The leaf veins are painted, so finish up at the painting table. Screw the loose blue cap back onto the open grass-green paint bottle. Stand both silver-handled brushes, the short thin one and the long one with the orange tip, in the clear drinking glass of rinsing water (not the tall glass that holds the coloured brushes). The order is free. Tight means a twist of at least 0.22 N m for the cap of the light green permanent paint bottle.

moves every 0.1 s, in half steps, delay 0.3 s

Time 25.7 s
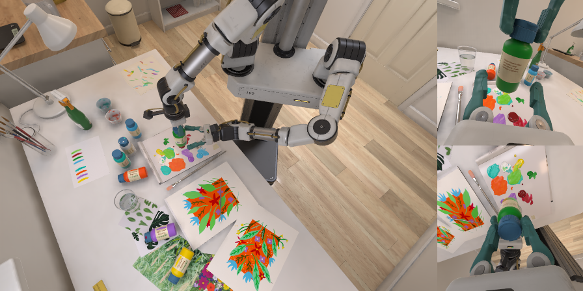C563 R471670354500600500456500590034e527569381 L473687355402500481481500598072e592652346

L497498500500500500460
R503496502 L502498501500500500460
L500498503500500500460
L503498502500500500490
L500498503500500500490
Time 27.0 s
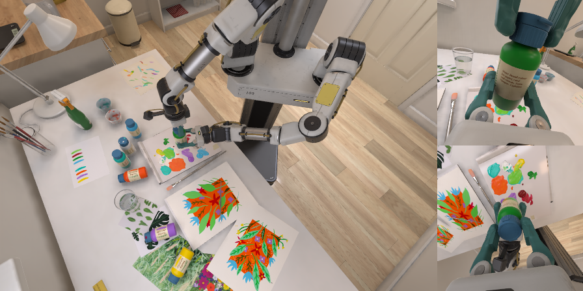C563 R471670354500600500455500589034e527570381 L467687353402500482482500598044e586652348

R504498501500614500500
R503496502499614502500e524522476
R503498502499612502500
R502498504500614500500
R503498502500614500500
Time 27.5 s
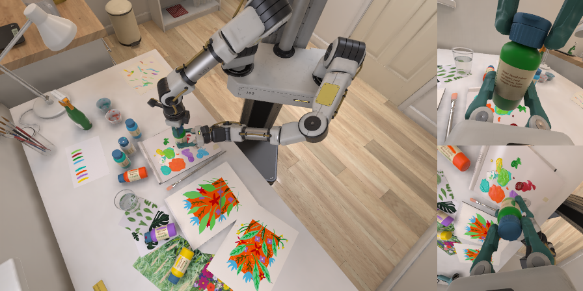C563 R471670354500600500527500596034e532573376 L467687353402500482482500598044e586652348

R503498502500616500500e523530478
R503498502500610500500
R502498504500592500500
R503496502500572500500
R505496504501560498500
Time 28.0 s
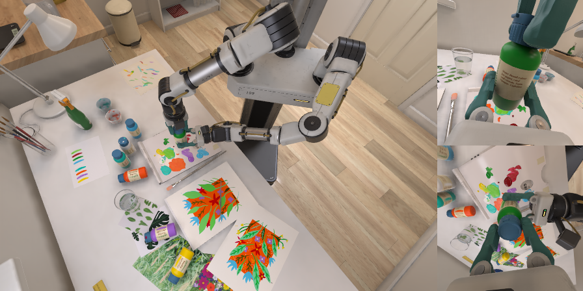C563 R471671354500600500594500533034e538580370 L467687354402499482482500598044e586652348

R505498504501558498500
R505498504501558498500
R505498504500556500500
R505498504500556500500
R505498504498556499500
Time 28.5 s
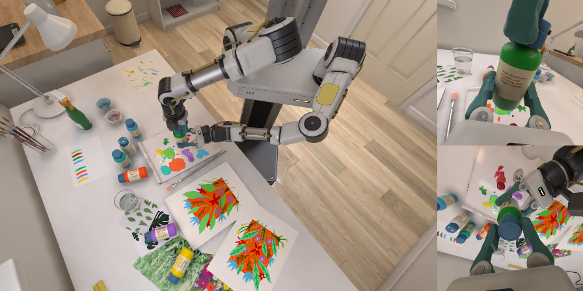C563 R470671354500600500597500474034e541586367 L467687354402499482482500598044e587652348

R505498504500558497500
R505498504500556497500
R505498504501544498500 L499498502501498498500
R505496504500532497500
R502496501500486500500 L502498501500500500500
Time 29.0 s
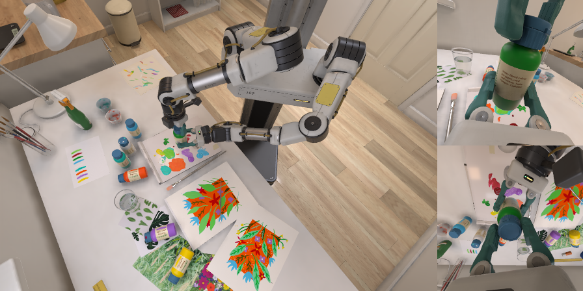C563 R470671354499600500575501434034e544590364 L467687354402499482482500598044e587652348

hold
L503498502
hold
R503496502
L503498502499502502528
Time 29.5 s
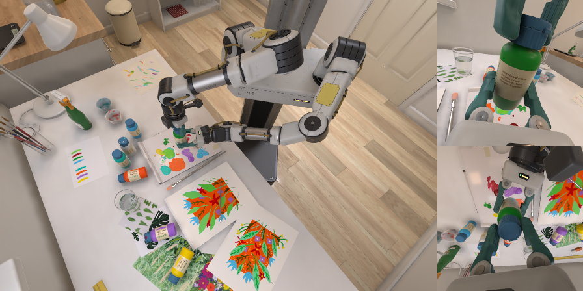C563 R470671354499600500570501429034e544591364 L467688354402500481481500598044e586652348

hold
hold
L503496502502504501500
hold
hold
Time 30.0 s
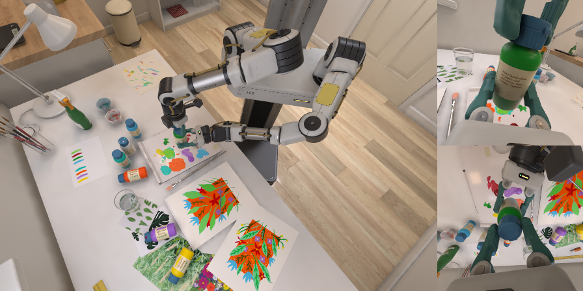C563 R470671354499600500571501429034e544591364 L467688354402500481481501598044e586652348

hold
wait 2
L502498501
L509498505
L523498506
R498496503500496500500 L548498510
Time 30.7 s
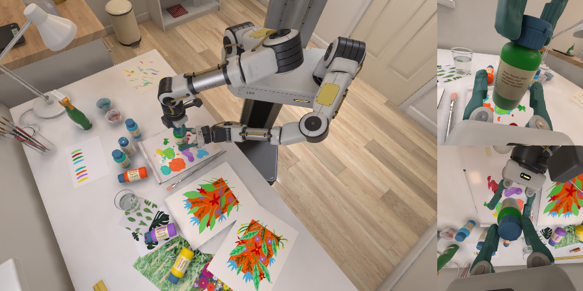C563 R470671354499600500571501430034e544591364 L467687354402499483483500598072e587652348

R489496504500488500500 L574498513
R465494508500468500500 L595496512500498500500
R435490514500440500500 L606494503501496498500e597498478
R407486520499414502500 L609490485504494495500e612498485
R390484525499398502500 L614482463505490491500e618480487
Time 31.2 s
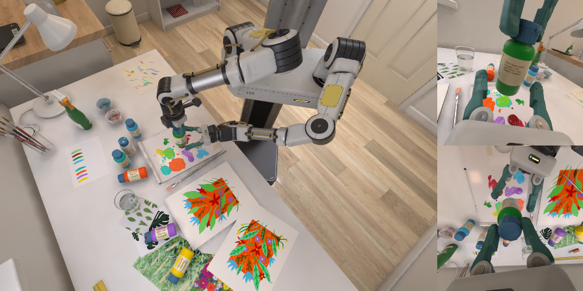C563 R469671354500600500575501434034e541591363 L478687356402500482482500598072e597651344

R385486526499394502500 L616476444507486488500e615452487
R382486526500392503500 L619474431508484486500e613436493
R379488526500390503500 L620474424511482486500e610428503
R380488525500388503500 L621472423510482488500e608422515
R379490526499388502500 L622472424508482486500e598412525
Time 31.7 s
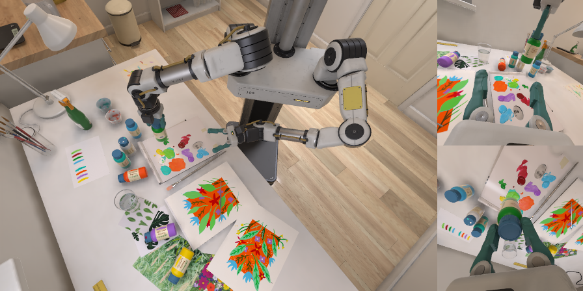C563 R448669358500600500600500494034e521588362 L502685350403506476476498597072e619647340

R379492526499388502500 L622472424508482486500
R382498526499390502500 L620472424510480485500
R385508526499390502500 L621474425510480485500
R397528523498388503500 L623474427508480486500e576430566
R419552517498388503500 L624472428508480486500e571442575
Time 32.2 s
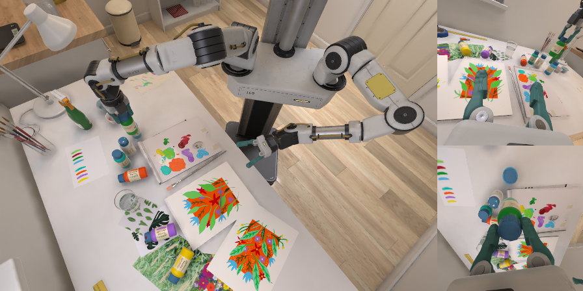C563 R418667364500600501564499577034e494593368 L531679331409520463461494592072e645627344

R446576510498388503500 L628470436508480486500e565444582
R473594504499394502500 L632468447508478486500e557446589
R492600501500416503500 L633466468508478486500
R500600500500446503500 L636464493508478486500
R503588500499474502500 L635464513507480488500
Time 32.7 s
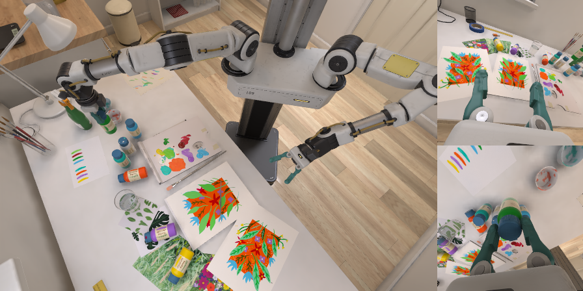C563 R396676369500600500476500597034e472608380 L560672314420534451446493584072e663610361

R503570500499490502500 L636464525507480488500
R503546500 L639462532507480488500
R503524500 L639462534507480488500e513502656
L637462533507480488500e500510651
R503500500 L631464531507480488500e487514631
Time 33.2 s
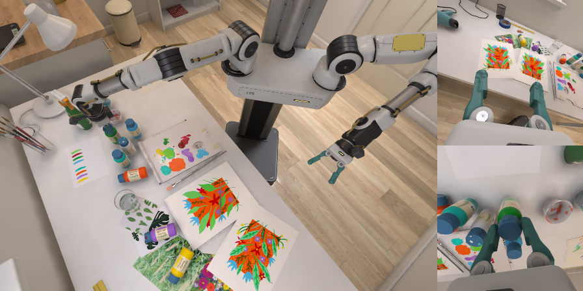C563 R394699369500600500438500578034e468621383 L592664312434546441432495573072e674599390

R503498500500500500522 L610470526506482489500e483516602
L582478519503488493500e483510569
L550486512502492497500e487506538
R500498500 L523494506
hold
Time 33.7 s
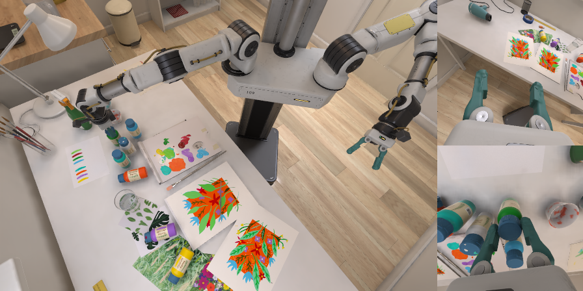C563 R394702369499600500438499578034e468623383 L623656319449555434420499560072e674601423

hold
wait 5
L503498500
hold
hold
hold
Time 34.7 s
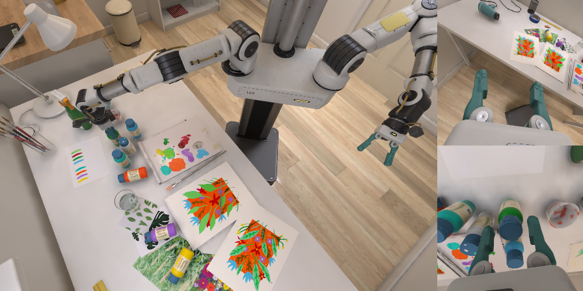C563 R394702369499600500438499578056e468624383 L629654321452557433418499557072e672602428

R502486501
R503474500
R511456496499500502500
R523450493498500503481
R548448482495500506500 L503498502
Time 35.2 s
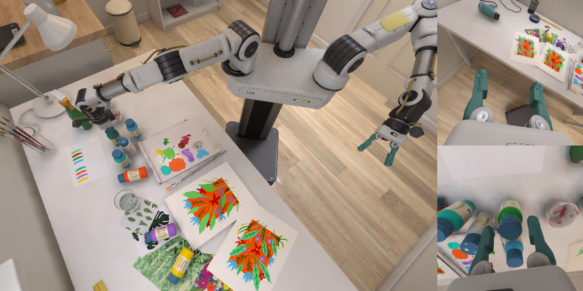C563 R394701369499600500438499578056e468623383 L629654321452557433418499557072e672602428

R572454471494500508480
R601470458491500511500e585398455
R618484451489502514500 L502500501
R628496449488502516500
R631500449488502516500
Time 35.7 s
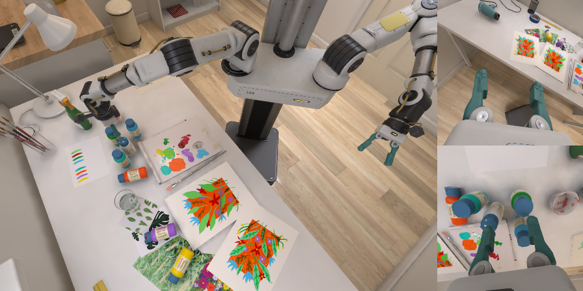C563 R404690365494600496438499579047e477608375 L629654321452557433418499557072e672602429

R631506449489500514500
R631512449488500516500
R628522449486502514500
R622530449486502514500
R593528464491500511500
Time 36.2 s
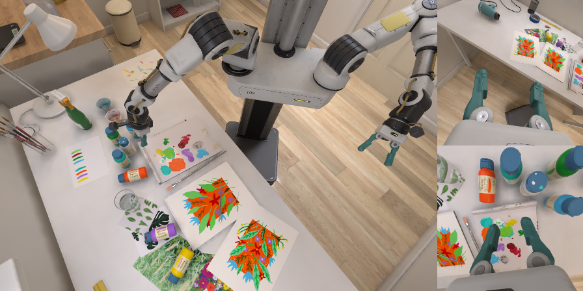C563 R434690352480597486439499579036e499587370 L629654321452557433418499557072e672602428

R563522479495500506500e513494500
R544516487496500505500
R542516483495500506500
R541512481495500506500
R543516481495502506500
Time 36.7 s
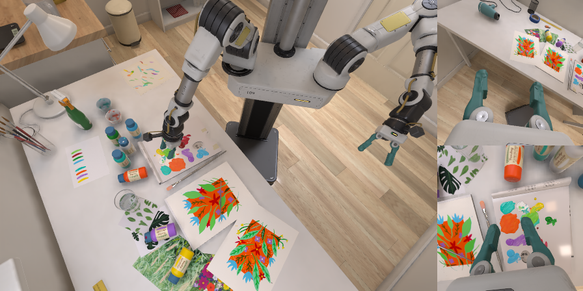C563 R458696342470593478440500580036e505579374 L629654321452557433418499557072e672602428

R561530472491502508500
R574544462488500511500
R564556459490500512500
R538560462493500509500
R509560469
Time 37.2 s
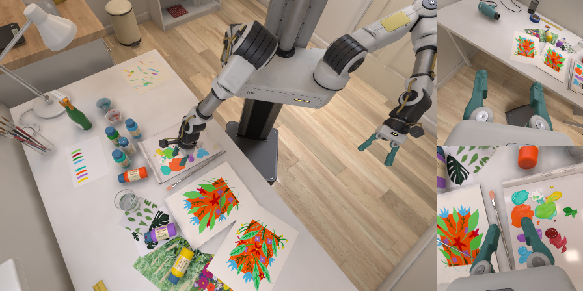C563 R470702336465590474440500580036e525587363 L629654321452557433418499557072e672602428

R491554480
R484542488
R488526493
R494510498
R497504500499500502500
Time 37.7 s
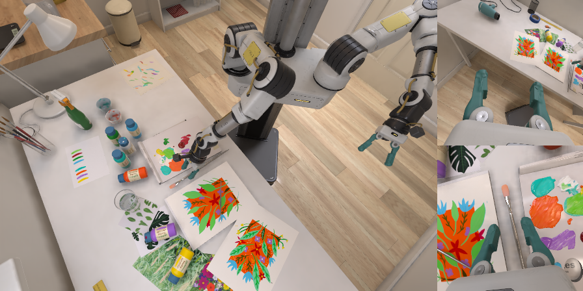C563 R476716328460587470440500580036e541606356 L629654321452557433418499557072e672602428

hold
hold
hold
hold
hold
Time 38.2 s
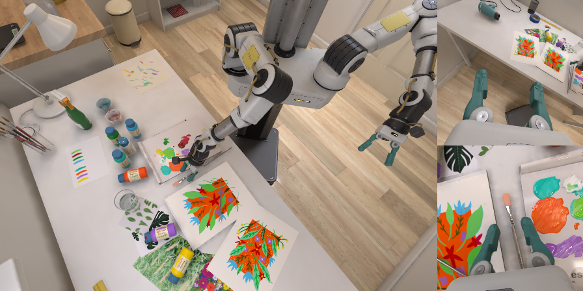C563 R474718328460586470440500580036e540610355 L629654321452557433418499557072e672602429

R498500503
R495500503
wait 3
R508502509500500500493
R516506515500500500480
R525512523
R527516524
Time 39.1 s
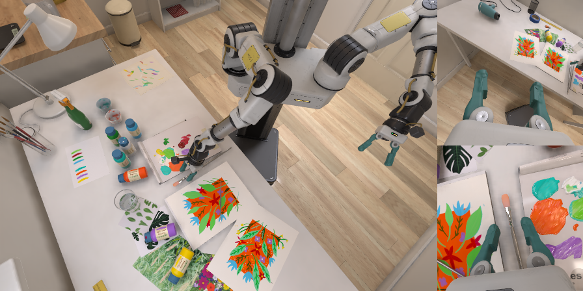C563 R474718328460586470440500580036e540610354 L629654321452557433418499557072e672602428

R521518519501502498500
R510514510
R502508504
hold
hold
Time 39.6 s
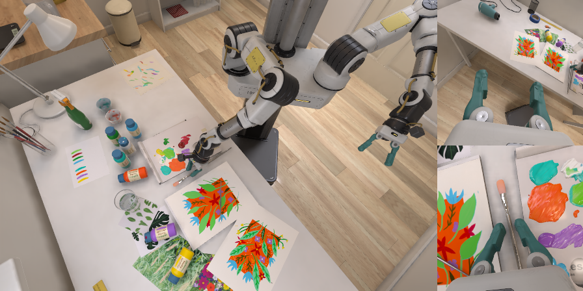C563 R479721332460587470441500580016e546614355 L630654321452557433418499557072e672602428

hold
R500502500
R500506500497498500500
R499508502
R500506503
R499506502500500500500
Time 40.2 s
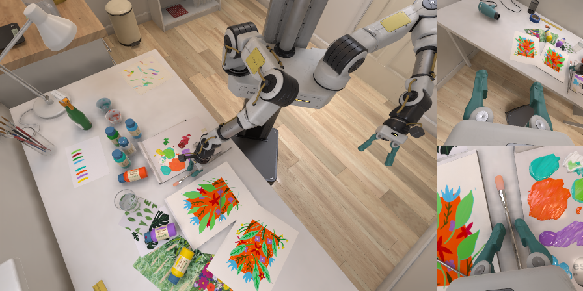C563 R480723332460587471441500581016e546615355 L629654321452557433418499557072e672602428

R499506502
R498506503
R499504502
R499506502
R499498502
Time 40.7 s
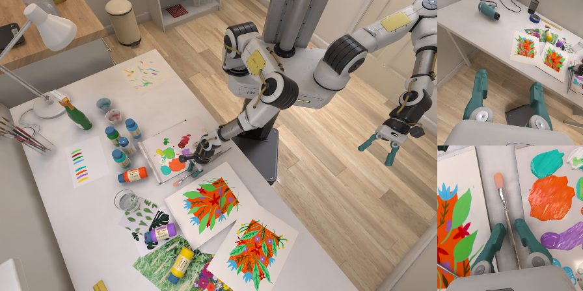C563 R480725332460586470440500580016e547617355 L629654321452557433418499557072e672602428

hold
hold
R499500502
hold
hold
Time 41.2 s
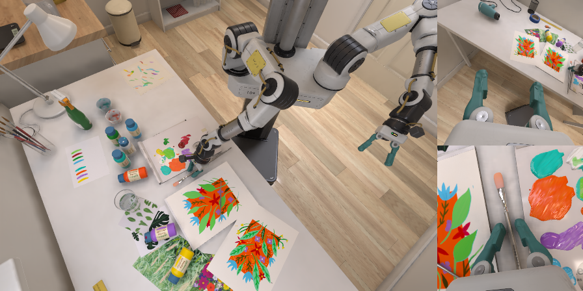C563 R480725332460586470440500580016e547617355 L629654321452557433418499557072e672602429

hold
R499498502501500498492
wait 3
R500500503
R507500508
R517498514
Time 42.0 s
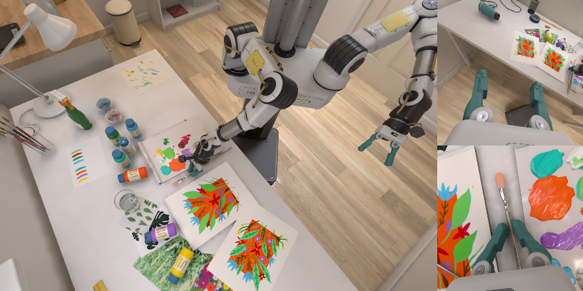C563 R480725332460587470440500580007e546617355 L629654321452557433418499557072e672602429

R534498525
R546498532
R555500537
R560500540
R562500542
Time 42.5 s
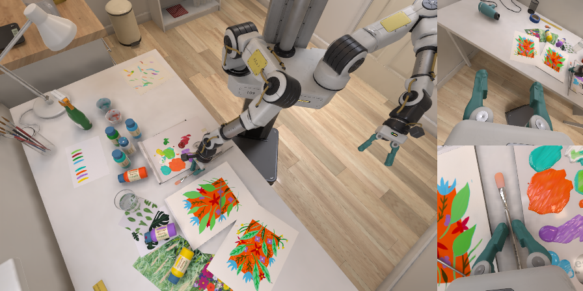C563 R483724334460587470440500580007e550617356 L629654321452557433418499557072e672602428

R560500540
R556502539
R552502537
R540502530
R528500520
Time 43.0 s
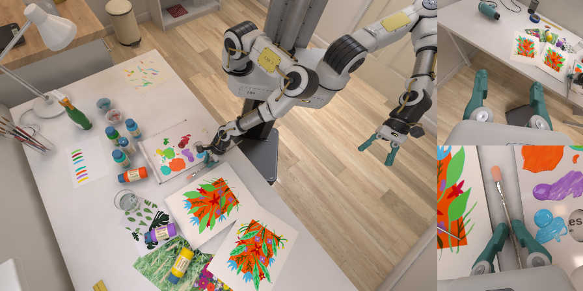C563 R497724343460587470440501580007e564617364 L630654321452557433418499557072e672602428

R514500511
hold
hold
hold
R497500500500500500506
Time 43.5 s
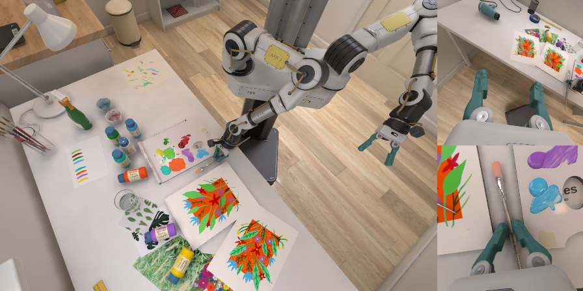C563 R507724350460587470440500580007e573616371 L630654321452557433418499557072e672602428

hold
hold
hold
R500494500
R502486501
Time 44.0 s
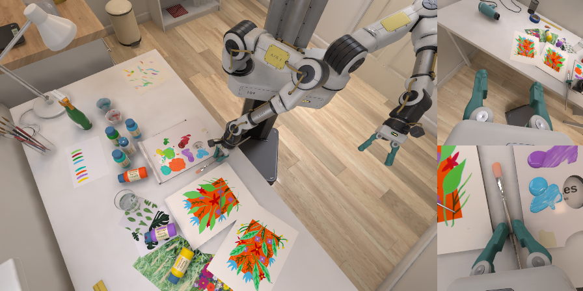C563 R507724350460587470440500580009e573616371 L630654321452557433418499557072e672602428

R514480511502500497507
R535478530505500494500
R561482549510500488508
R578490562512500484500
R589496568515500481509
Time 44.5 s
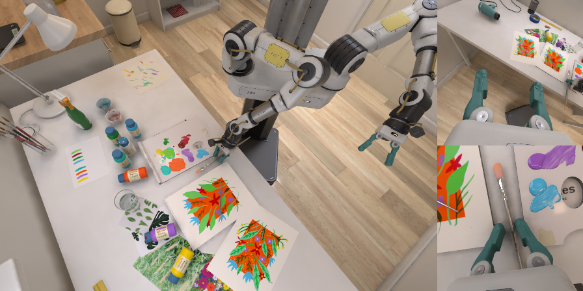C563 R508722350461587471440500580020e573613372 L630654321452557433418499557072e672602428

R592498571515500481500
R581496565514500483505
R562498550511500486500
R539498531509500489500
R520500516
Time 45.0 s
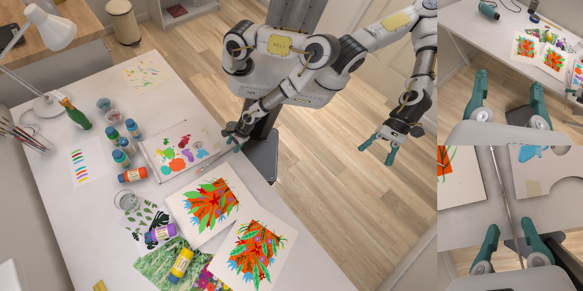C563 R526720364472594479440500580037e575601380 L630654321452557433418499557072e672602428

hold
hold
R499500502
hold
hold
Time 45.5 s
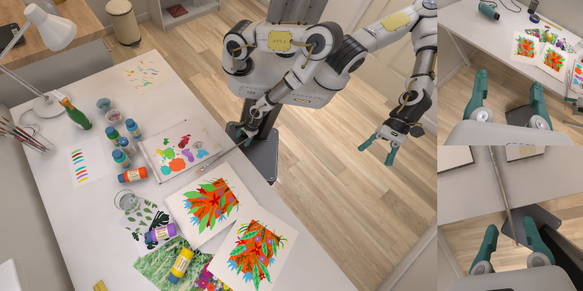C563 R536719371479596484440500580042e574596382 L629654321452557433418499557072e672602428

R499508502500498500489
R499520502500498500480
R500530503
R502534501
R499528502
R497518500500500497500
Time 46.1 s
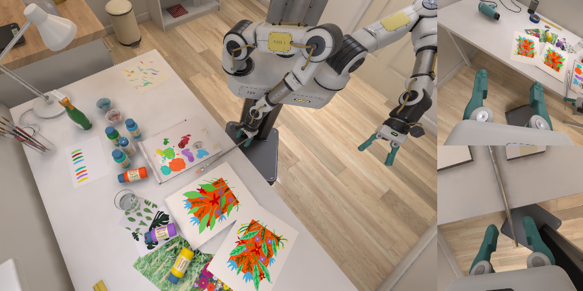C563 R536721371479596485440499580042e575598382 L630654321452557433418499557072e672602428

R499508502
hold
hold
hold
R497498500500500500478
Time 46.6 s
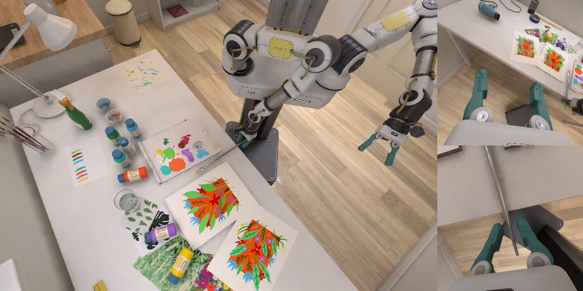C563 R536727371480597485440500580022e577605380 L630654321452557433418499557072e672602428

hold
hold
hold
hold
hold
hold
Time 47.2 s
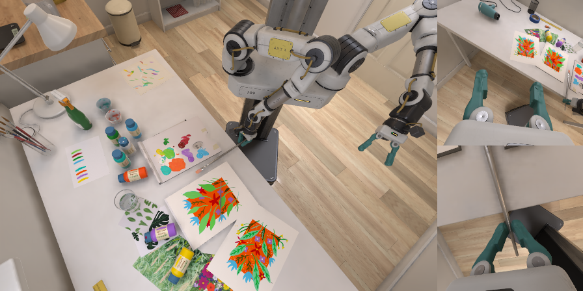C563 R536727371480597485440500580005e577605380 L630654321452557433418499557072e672602428

hold
R500492500
R500484497
R496474486499500502500
R492468468498500503500
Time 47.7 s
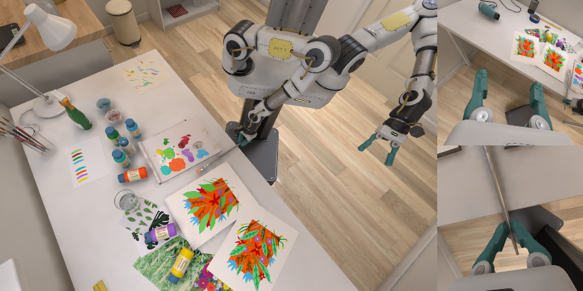C563 R536727371480597485440500580005e577605380 L630654321452557433418499557072e672602428

R489462443496500505500
R485458419495500506500
R478458400491502508500
R469458391489506507500
R457452394482516503500
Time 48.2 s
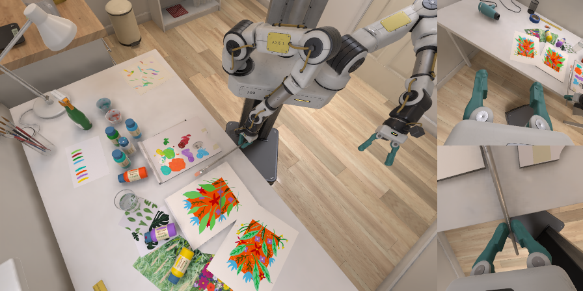C563 R535720364478596483439500580005e573598380 L630654321452557433418499557072e672602428

R444442404476526498500
R430430418469536493500
R418420429466544488500
R410416436463550483500
R407414441461552479500
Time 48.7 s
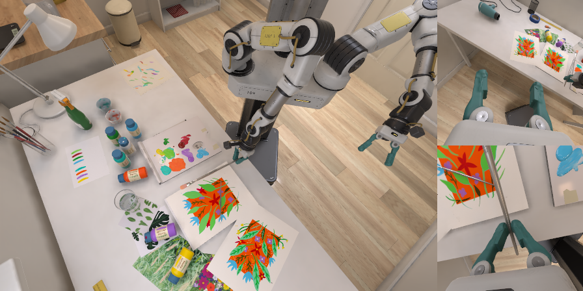C563 R525708339473593474450509586005e563589375 L630654321452557433418499557072e672602429

R405414439460550476500
R405412439460550473500
R405410439461548472500
R407412441461548472500
R407412441461546469500
